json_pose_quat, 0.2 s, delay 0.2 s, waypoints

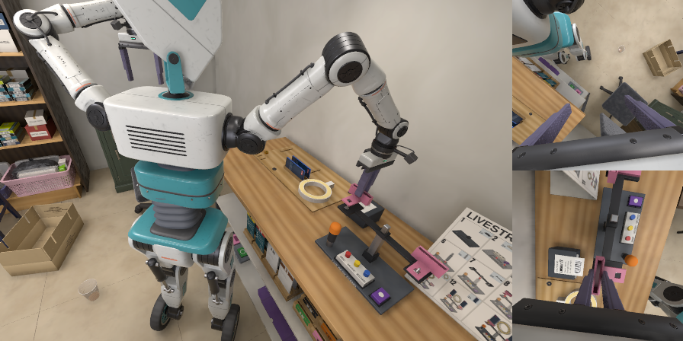R 141 -637 219, 4 3 -100, -64 77 0, 19. L 339 282 472, 0 0 -100, 0 100 0, 128. Base. Camera -566 -356 720, 82 13 -56, 19 -98 6
{"right": {"position": [0.141, -0.637, 0.219], "rotation": [0.022, -0.340, 0.940, 0.008], "gripper": 0.019}, "left": {"position": [0.339, 0.282, 0.472], "rotation": [0.000, 0.000, 1.000, 0.000], "gripper": 0.128}, "base": [0.000, 0.000, 0.000]}

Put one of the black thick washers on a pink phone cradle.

{"right": {"position": [0.140, -0.639, 0.215], "rotation": [0.022, -0.341, 0.940, 0.008], "gripper": 0.010}, "left": {"position": [0.339, 0.281, 0.472]}}
